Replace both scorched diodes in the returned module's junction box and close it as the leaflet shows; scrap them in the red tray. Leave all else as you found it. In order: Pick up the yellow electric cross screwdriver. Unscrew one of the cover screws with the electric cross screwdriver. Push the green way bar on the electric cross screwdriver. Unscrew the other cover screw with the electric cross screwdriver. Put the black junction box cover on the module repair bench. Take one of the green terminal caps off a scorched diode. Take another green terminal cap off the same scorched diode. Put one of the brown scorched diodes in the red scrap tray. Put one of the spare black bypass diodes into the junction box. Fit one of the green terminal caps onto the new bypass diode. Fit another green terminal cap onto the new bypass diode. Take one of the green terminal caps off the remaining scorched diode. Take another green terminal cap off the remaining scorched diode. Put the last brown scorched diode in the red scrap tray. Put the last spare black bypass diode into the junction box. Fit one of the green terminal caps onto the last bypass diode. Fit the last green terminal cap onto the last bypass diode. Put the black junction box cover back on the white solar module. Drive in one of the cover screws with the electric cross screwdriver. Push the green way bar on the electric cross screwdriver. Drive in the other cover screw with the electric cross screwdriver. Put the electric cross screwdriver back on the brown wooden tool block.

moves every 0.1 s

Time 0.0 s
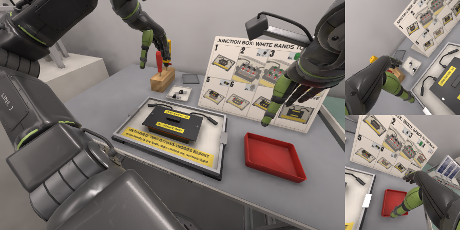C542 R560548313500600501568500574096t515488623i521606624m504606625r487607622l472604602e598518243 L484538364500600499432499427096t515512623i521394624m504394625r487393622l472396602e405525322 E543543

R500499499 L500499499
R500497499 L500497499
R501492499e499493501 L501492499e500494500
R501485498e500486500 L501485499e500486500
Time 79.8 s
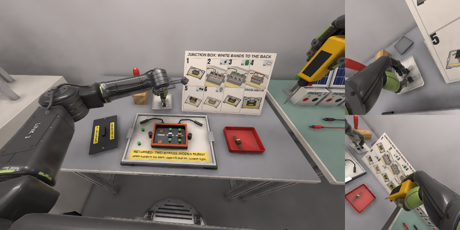C548 R599537335500600500472500596036t517521624i521571626m504572625r488567621l472567609e626536258 L486611380499600503514503401014t515465623i524437624m506436624r490460564l479461557e420561318 E504548

Lt500506502i500498501m500499501r500500502
hold
Lt500503500
hold
L499499499
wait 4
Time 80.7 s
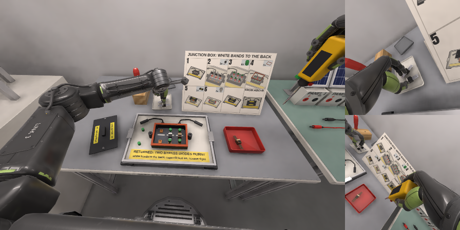C548 R599537335500600500472500596036t517521624i521571626m504572625r488567621l472567609e626536258 L486611380499600503514503401022t515472624i524435625m506435625r490460566l479461559e421561318 E504548

L499506499
L499513499
L499514499
L499512499
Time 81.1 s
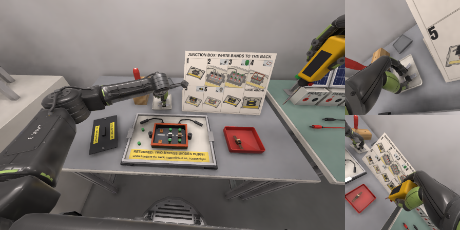C548 R599537335500600500472500596036t517521624i521571626m504572625r488567621l472567609e626536258 L486616380499600503514503401022t515472624i524435625m506435625r490460566l479461559e421564318 E504548

L499509499
L499506499
hold
hold
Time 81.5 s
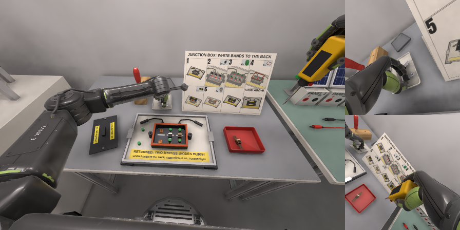C548 R599537335500600500472500596036t517521624i521571626m504572625r488567621l472567609e626536258 L486619380499600503515503401022t515472624i524435625m506435625r490460566l479461559e421566318 E504548

hold
Rt499534488 Lt500495500i500505500m500504500
hold
Li500506500m500505500
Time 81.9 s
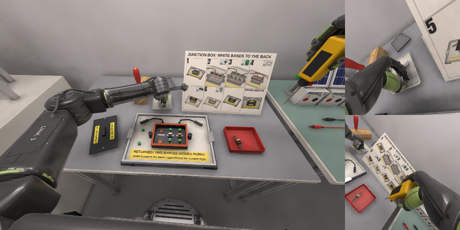C548 R599537335500600500472500596036t515521624i521571626m504572625r487567621l472567609e626536258 L486619380499600503514503401015t515468624i524439626m506438625r490460566l479461559e421566318 E504548

Lt500496500i500506500m500505500
Lt500501500i500501500m500505500
Lt500496499i500502499m500501499
Lt501491497i499503498m500501498r500500498l500500498
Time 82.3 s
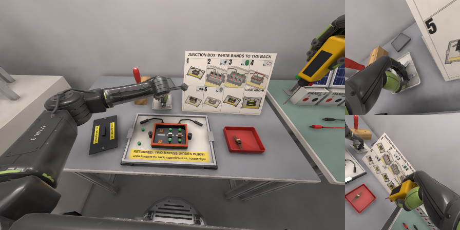C548 R599537335500600500472500596036t515521624i521571626m504572625r487567621l472567609e626536258 L486619380499600503514503401013t515469625i524441626m507440625r490460566l479461559e421566318 E504548

Lt501486496i499505498m500502498r500500497l501500497
Lt501488496m499504498
Lt501489497i499506498m499505498r500500497l501499497
L499499499r500500497
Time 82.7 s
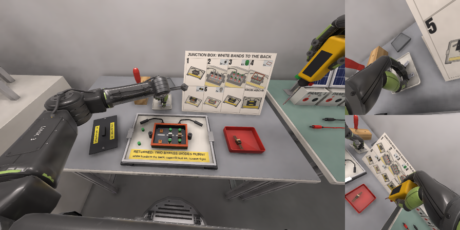C548 R599537335500600500472500596036t515521624i521571626m504572625r487567621l472567609e626536258 L486619380499600503514503401012t515467624i524440625m506439625r490460562l479460555e421566318 E504548

Rt501534488 Ll500500498
Lr500500497l500500498
L499497499
L499493499r500499497l500499498e500493501
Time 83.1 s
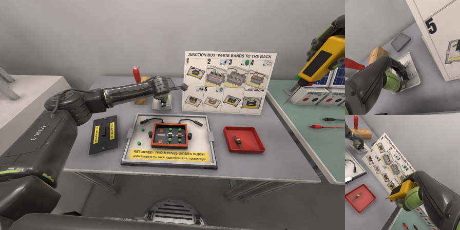C548 R599537335500600500472500596036t516521624i521571626m504572625r487567621l472567609e626536258 L486619380499600503514503401012t515467624i524440625m506440625r490460559l479460553e421566318 E504548

L499486498500501500500
L499479498500502500500
L499474492500507500500r500499499l500499499
L498471482500517500500
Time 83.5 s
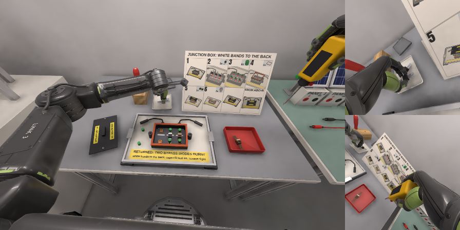C548 R599537335500600500472500596036t516521624i521571626m504572625r487567621l472567609e626536258 L486610378499600503506503400012t515467624i524440625m506440625r490459557l478459552e419561318 E504548

L498471472500528500500
L498470464500535499500r499499499
Rt502534488 L498475459500539499500e463489482
L498485455500540500500e466492481
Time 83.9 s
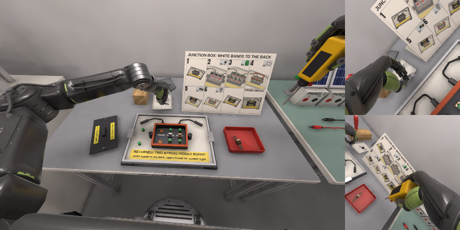C548 R599537335500600500472500596036t516521624i521571626m504572625r487567621l472567609e627536258 L486600363501600504456504411012t515467624i524440625m506440625r490458556l478458551e404557312 E504548

L498493453500540500500e470496481
Re499500501 L498498452499541500500
L498500453499541500500
L499503455499540500500
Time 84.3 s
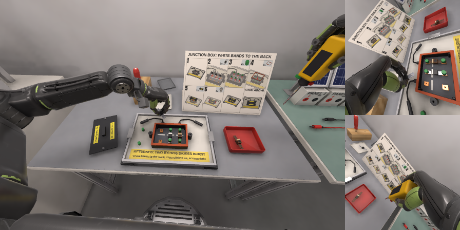C548 R599537336500600500472500596036t516521624i521572626m504572625r487567621l472567609e626535258 L485598343502600502413503451012t515467624i524440625m506440625r490458556l478458551e392555304 E504548

L499508458499539500500
L499510462499538499500
L499513468499532499500
L499516478500522500500
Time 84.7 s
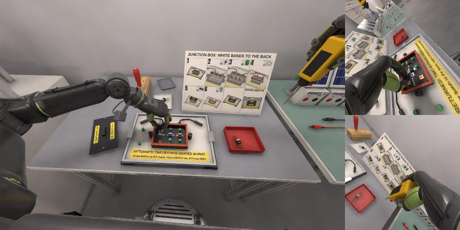C548 R599537336500600500472500596036t516521624i521572626m504572625r487567621l472567609e626535258 L485603328504600501400504499012t515467624i524440625m506440625r490458556l478458551e390559301 E504548

L499518488500512500500
L499517495499505500500
L499512498
L499505499
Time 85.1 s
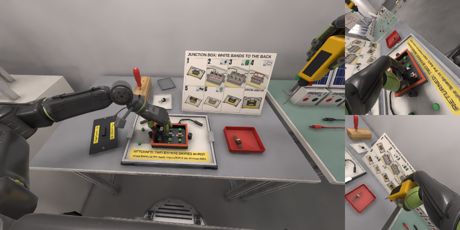C548 R599537336500600500472500596036t516521624i521572626m504572625r487567621l472567609e626535258 L485609326503600500400503506012t515467624i524440625m506440625r490458556l478458551e390563301 E504548

hold
hold
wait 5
L498501499500498500500
L498502499500496500500
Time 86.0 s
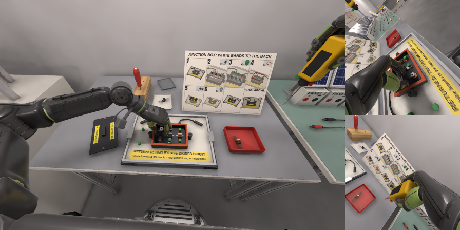C548 R599537336500600500472500596036t516521624i521572626m504572625r487567621l472567609e626535258 L485610326503600500400503505012t515467624i524440625m506440625r490458556l478458551e390563301 E504548

L498502498500496500500
L498502499
L499503499
L499503499
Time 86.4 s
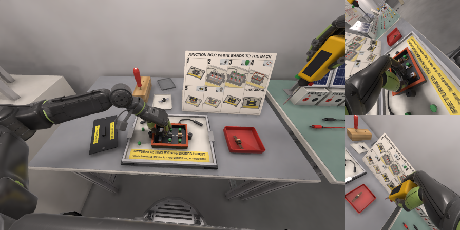C548 R599537336500600500472500596036t516521624i521572626m504572625r487567621l472567609e626535258 L485611326503600500400503502012t515467624i524440625m506440625r490458556l478458551e390564301 E504548

hold
hold
hold
L499501499
L499504499
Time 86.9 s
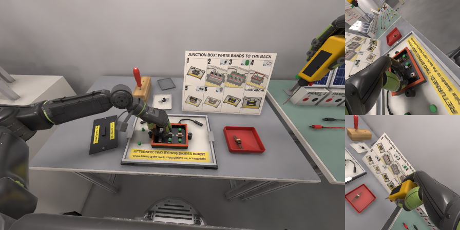C548 R599537336500600500472500596036t516521624i521572626m504572625r487567621l472567609e626535258 L485612326503600500400503502012t515467624i524440625m506440625r490458556l478458551e390564300 E504548

L499505499
L499503499
hold
L498501499
hold
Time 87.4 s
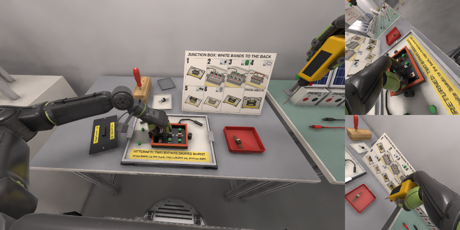C548 R599537336500600500472500596036t516521624i521572626m504572625r487567621l472567609e626535258 L485614326503600500400503502011t515466624i524440625m506440625r490458556l478458551e390565300 E504548

hold
L499500499t501493498i499505499m500504499
L500500499t500498500i500502500m500501500
Lt500501500i500499500m500499500
L501499499t500503500i500497500m500497500
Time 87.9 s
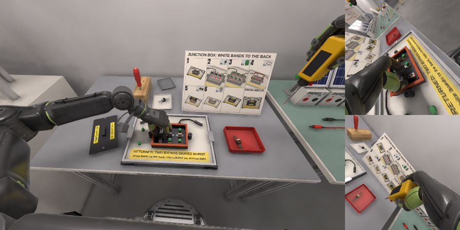C548 R599537336500600500472500596036t516521624i521572626m504572625r487567621l472567609e626535258 L485614326503600500400503502013t515467624i524440626m506439625r490458556l478458551e390565301 E504548

L501499499t500504500i500496500m500496500
L501499499i500497500m500498500
Lt500502500
Lt500502500
